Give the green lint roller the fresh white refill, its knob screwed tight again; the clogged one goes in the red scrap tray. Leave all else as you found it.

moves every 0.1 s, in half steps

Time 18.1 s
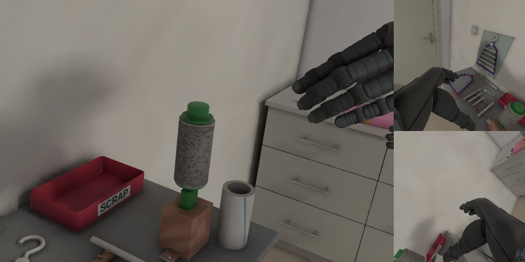C523 R603573432400503505505501600096t515488623i521606624m504606625r487607622l472604602e720601387 L542533365447572545574512566096t515512623i521394624m504394625r487393622l472396602e549473302

L500498500
B504501503
B516502512
B532505524
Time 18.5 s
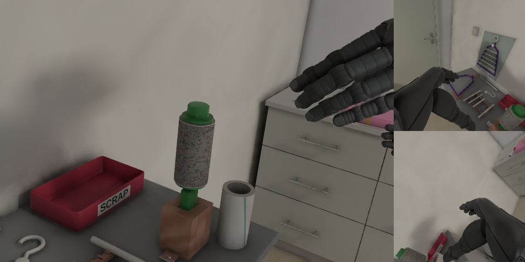C523 R599573432400502502502501600096t515488623i521606624m504606625r487607622l472604602e717601389 L540532364446572544572512568096t515512623i521394624m504394625r487393622l472396602e547473302

B546507534
L490506510 B556510541
R494500504 B560511545
B559511544
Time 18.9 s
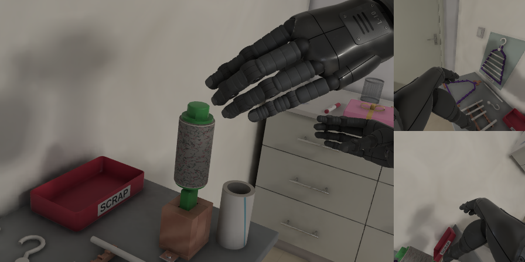C523 R568574440400503491491502600096t515488623i521606624m504606625r487607622l472604602e694601408 L517533365442572537564512576096t515512623i521394624m504394625r487393622l472396602e534473303

B553509540
B542507532
B528505522
hold
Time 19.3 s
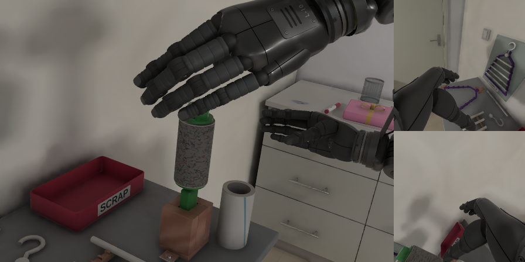C523 R546574441402503483483501598096t515488623i521606624m504606625r487607622l472604602e672601422 L502533363439572532557512581096t515512623i521394624m504394625r487393622l472396602e524473302

hold
hold
hold
hold
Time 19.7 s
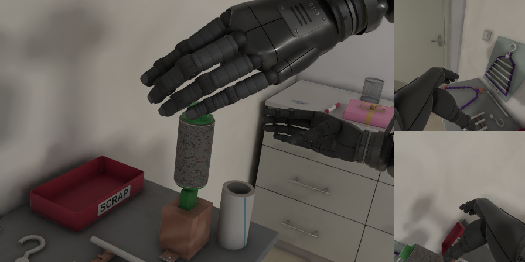C523 R548573440402503483483501598096t515488623i521606624m504606625r487607622l472604602e672601422 L504532362439572533558512581096t515512623i521394624m504394625r487393622l472396602e523473301

hold
hold
hold
hold
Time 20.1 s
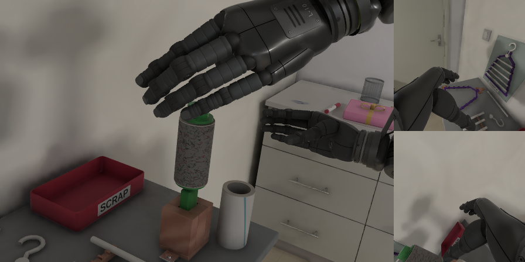C523 R547573441402503483483501598096t515488623i521606624m504606625r487607622l472604602e671601422 L503533362439572533558512581096t515512623i521394624m504394625r487393622l472396602e523473302

hold
Lr500502500
Li501500500m501500500r500520501l501508504
Li502500500r501552487l503537506
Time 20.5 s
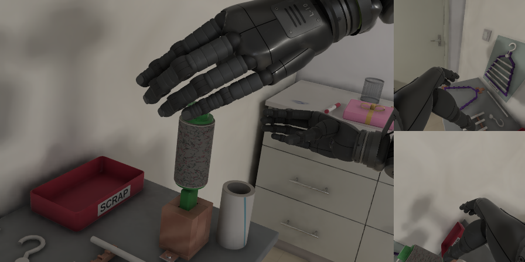C523 R547573440402503483483501598096t515488623i521606624m504606625r487607622l472604602e671601422 L503533362439572533558512581096t515512623i522395624m504394625r487407623l472401605e523473302

Li502500500m502500500r502562457l507561486
Lr502541447l506553460
Ll505526456
Lr501501488l501503474
